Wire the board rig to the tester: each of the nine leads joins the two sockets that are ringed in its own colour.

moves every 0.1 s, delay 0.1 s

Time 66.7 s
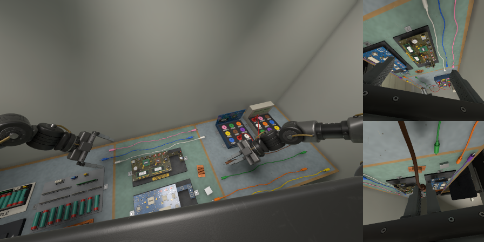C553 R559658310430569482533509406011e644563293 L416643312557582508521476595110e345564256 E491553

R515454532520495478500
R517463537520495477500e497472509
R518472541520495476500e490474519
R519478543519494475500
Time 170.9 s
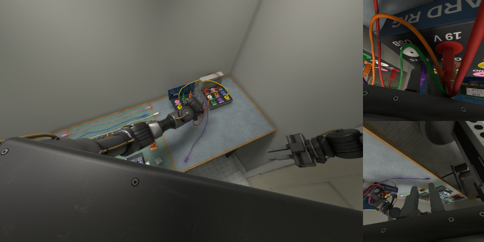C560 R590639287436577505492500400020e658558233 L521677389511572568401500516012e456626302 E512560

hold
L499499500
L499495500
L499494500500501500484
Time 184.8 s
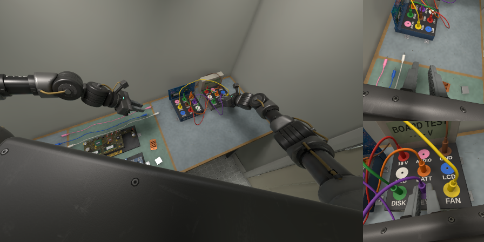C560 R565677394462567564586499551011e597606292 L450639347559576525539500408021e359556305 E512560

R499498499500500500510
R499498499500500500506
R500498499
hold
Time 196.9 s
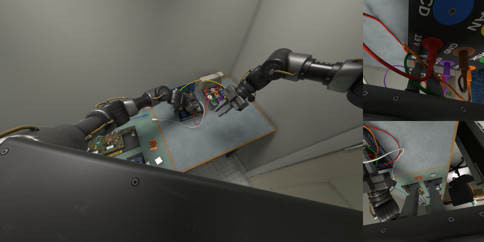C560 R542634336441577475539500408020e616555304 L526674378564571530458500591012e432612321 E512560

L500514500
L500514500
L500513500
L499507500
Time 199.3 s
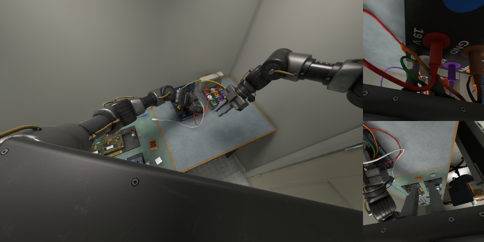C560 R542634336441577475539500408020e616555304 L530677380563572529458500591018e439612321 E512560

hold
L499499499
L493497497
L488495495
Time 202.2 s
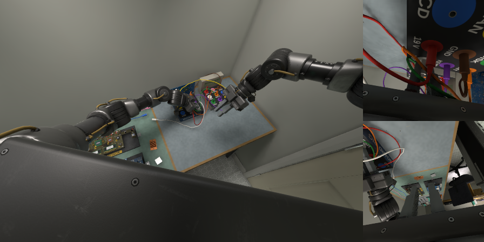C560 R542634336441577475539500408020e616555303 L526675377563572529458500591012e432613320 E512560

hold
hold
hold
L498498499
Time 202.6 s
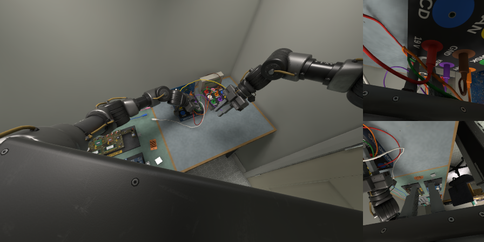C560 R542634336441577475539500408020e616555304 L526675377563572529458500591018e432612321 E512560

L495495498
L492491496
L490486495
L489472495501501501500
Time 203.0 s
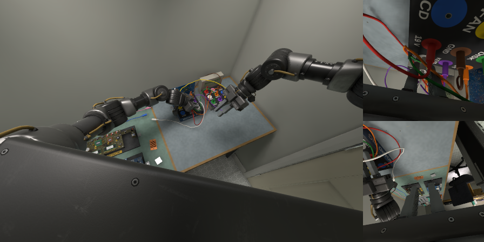C560 R542634336441577475539500408020e616555303 L523672376563572530458500591018e428612320 E512560

L489455495503504502500
L489441495511513506500
L487436494520524510500
L486443492528534514500
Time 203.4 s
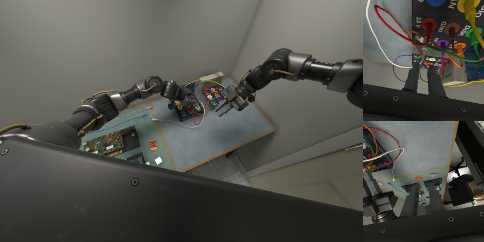C560 R542634336441577475539500408020e616555303 L518652374563572530472485595018e419604325 E512560

L485453490532539516503
L486464488533541517500
L487472488533541517500
L488478487533541517500
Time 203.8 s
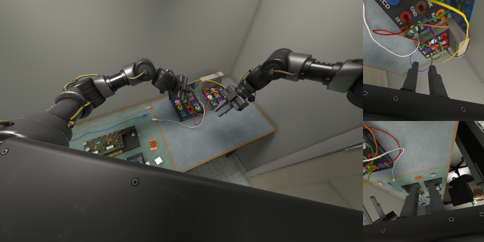C560 R542634336441577475539500408020e616555303 L513636370562573529528446579021e411591331 E512560

L489482486533541517500e485473508
L490485484533541516500e486475506
L490487484533542516500
L490491483532541516500
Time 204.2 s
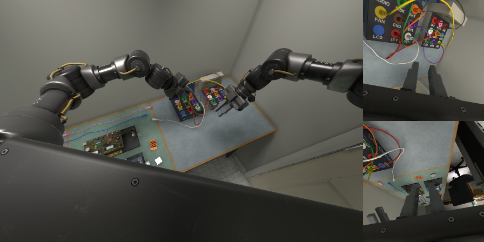C560 R542634336441577475539500408020e616555303 L509630364561574528571433522021e405582334 E512560

L491493482532542516500
L491497481532541516500
L492498481532542515500
L492501481532542515500
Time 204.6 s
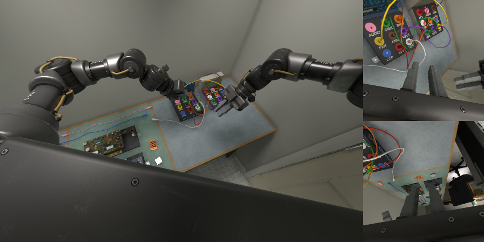C560 R542634336441577475539500408020e616555303 L505628357560575526576455454021e401577334 E512560

L492504482531541515500
L493511483529538514500
L494517485524532511500
L496515490515520507500
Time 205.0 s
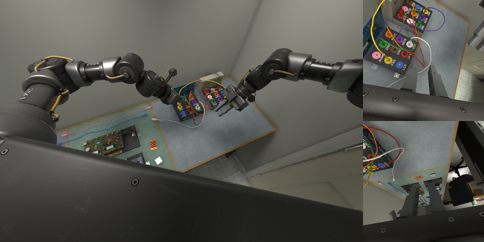C560 R542634336441577475539500408020e616555304 L502632350559576525546494411021e399577333 E512560

L498507496
L500501499501502501500
L500501499
hold
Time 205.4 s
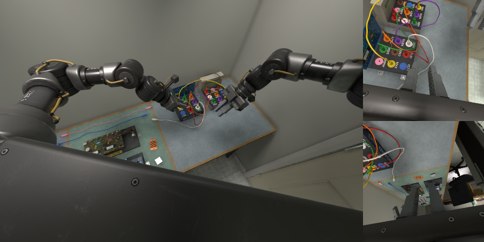C560 R542634336441577475539500408020e616555303 L502634349559577525539500408021e398578332 E512560

B502500503
B508500514
B516500531
R499501502 L499501502 B525501552
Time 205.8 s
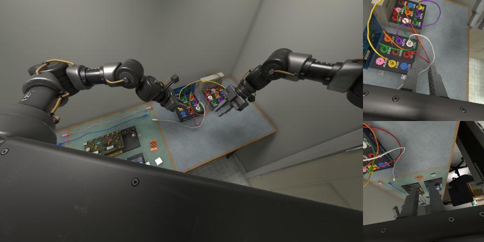C560 R542633336441577476539501408020e616555305 L502634350559577525539500408021e398578334 E512560

L498502504 B532502569
R496501504 L496502504 B536503579
B538504583
B538504582
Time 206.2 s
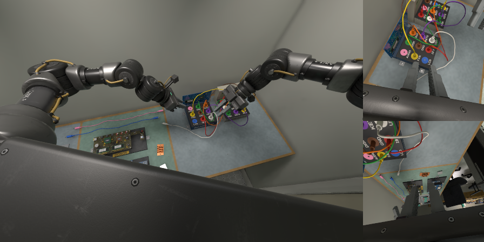C560 R541634336441576475539500408020e615555303 L501634349559577525539500408021e397578331 E512560

B534504573
B529503562
B522503547
L501498498 B515502529
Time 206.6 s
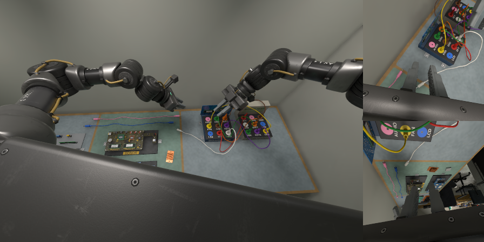C560 R541634336441577475539500408020e616555303 L501634349559577525539499408021e398578331 E512560

R501499498 L502498498
R503499497
L503499497
hold
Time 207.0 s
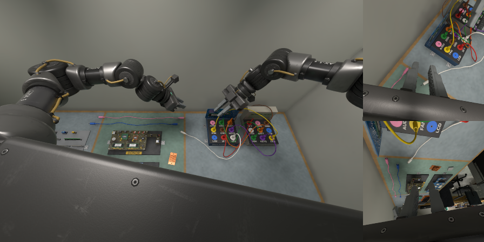C560 R542634336441577475539500408020e616555304 L502634349559577525539500408021e398578332 E512560

hold
hold
hold
hold
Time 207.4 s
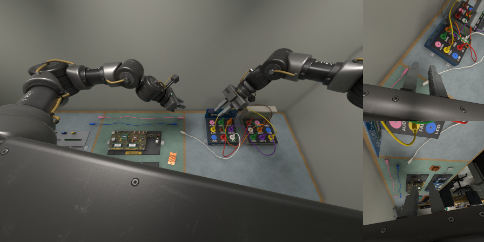C560 R542634336441577475539500408020e616555303 L502634349559577525539500408021e399578332 E512560

hold
R486505498501514502500 B500500500
R471512498502527504500
R458519496502536507500
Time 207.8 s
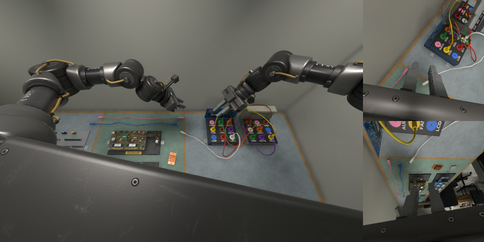C560 R537636335436576486524502403020e620560300 L502634349559577525539500408021e398578332 E512560

R452523495503537509500
R448532494502536512500
R449541494501534513500
R455552495500530513500
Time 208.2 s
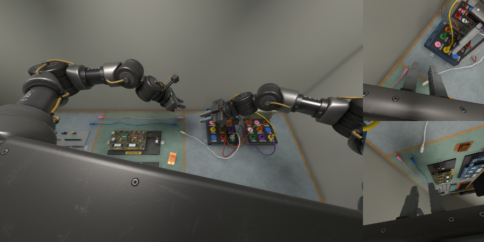C560 R518648334428566519478504403020e621584292 L502634349559577525539500408021e398578332 E512560

R465557496501524512500
R477560497501516508500
R488558497501509505500e477543480
R494548499501504502500
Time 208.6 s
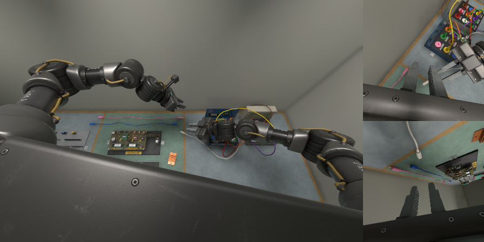C560 R508669333427558537455500411020e612606282 L502634349559577525539500408021e398578332 E512560

R497537499
R499521500
hold
hold
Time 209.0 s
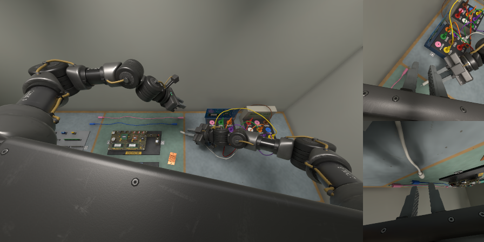C560 R507679332427557538454500411020e608611280 L502634349559577525539500408021e398578332 E512560

hold
hold
R495507504
R489514508500499500500
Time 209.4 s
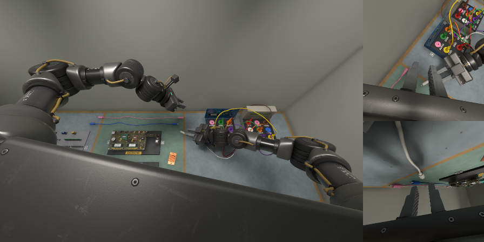C560 R507680333427557538454501411020e607612280 L502634349559577525539500408021e398578332 E512560

R485519509
R486517507
R490514504
R495510502
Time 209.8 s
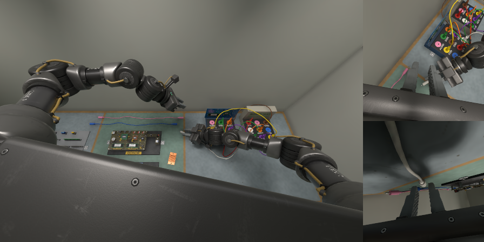C560 R502687336427557537455500411020e600615282 L502634349559577525539500408021e398578332 E512560

hold
R500502500
hold
R500500500500500500479
hold
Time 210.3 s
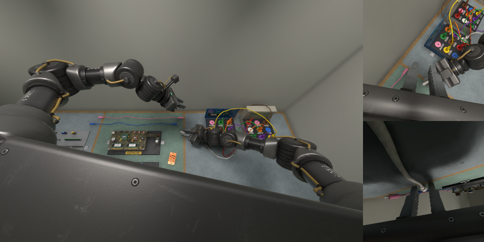C560 R501688336427557537455500411021e598616282 L502634349559577525539500408021e398578332 E512560

hold
hold
hold
hold
R500485500
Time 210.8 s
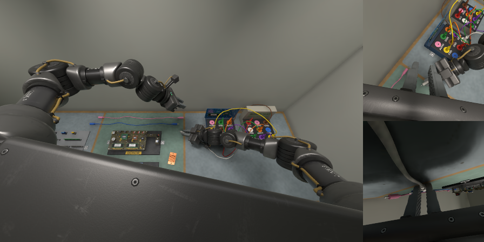C560 R501688336427557537455500411011e599616282 L502634349559577525539500408021e398578332 E512560

R500469500499501500500
R502452500497503501500
R505444499493506503500
R511438499486511506500
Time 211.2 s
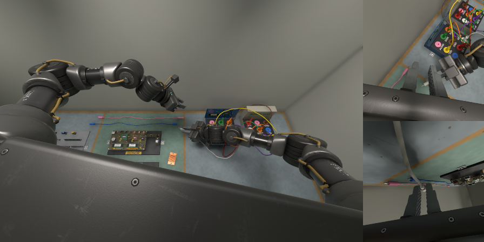C560 R502673336428558538451496413011e606610284 L502634349559577525539500408021e398578332 E512560

R517437499479517508500
R525443499473522510500
R531451498470525511500
R538459498469528512500e531470497
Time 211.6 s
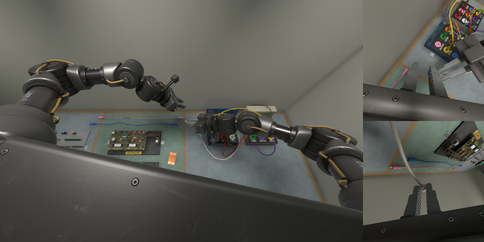C560 R511650335431561538433464435011e617599284 L502634349559577525539500408021e398578332 E512560

R542465498469529512500e531471493
R548471498468531513500e532472488
R552476498467533513500
R556480497467535513500
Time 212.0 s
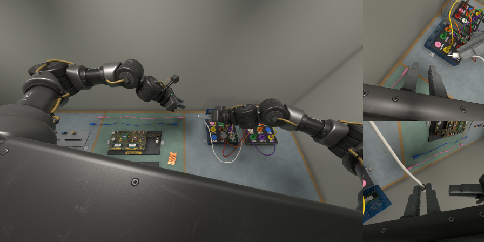C560 R529638335436566539425435486011e630588280 L502634349559577525539500408021e398578332 E512560

R560482497466537514500
R563486497466538515500
R564489497467539515500
R565492496468539515500
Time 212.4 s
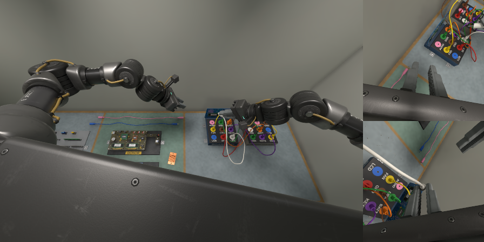C560 R552632333442572539448431550011e642579269 L502634349559577525539500408021e398578332 E512560

R565495496469540515500e524478467
R564500497470541515500e521479468
R563504497471542514500e517484470
R562510497472542514500e513490472
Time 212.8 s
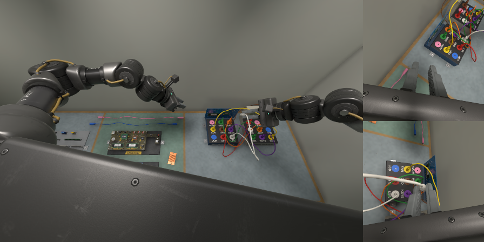C560 R577631332449576539500455589011e650571256 L502634349559577525539500408021e398578332 E512560

R561516496473542515500
R556527497475541514500
R550538497478539513500
R537550498484528509500
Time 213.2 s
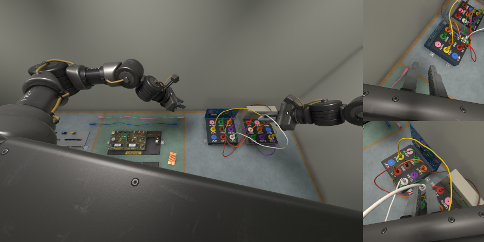C560 R599641331455580539555491583011e653571248 L502634349559577525539500408021e398578332 E512560

R524557499491516505500
R511553500496507501500
R504544500
R500535500
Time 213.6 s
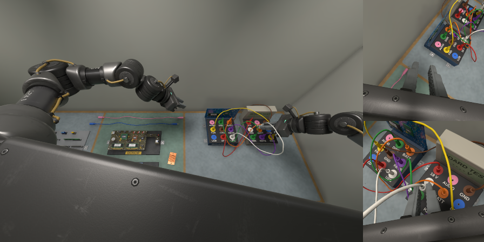C560 R606661330457582538567501574011e650580248 L502634349559577525539500408021e398578332 E512560

R499528499
R499517500
hold
hold
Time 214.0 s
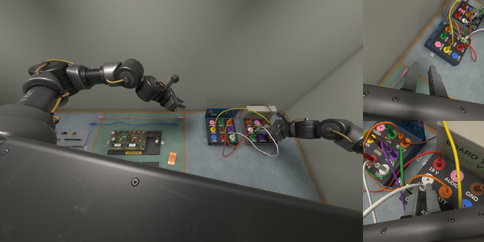C560 R606668331458582538567500574011e648584249 L502634349559577525539500408021e398578332 E512560

hold
hold
hold
R500500499
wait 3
R497500506
R494501512
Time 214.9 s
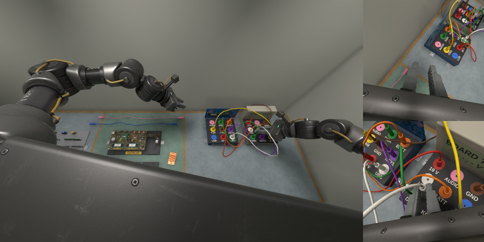C560 R605668331458582538567500574011e648584250 L502634349559577525539500408021e398578332 E512560

R492502516e494501515
R493503515500500500500
R495505510
R498506504
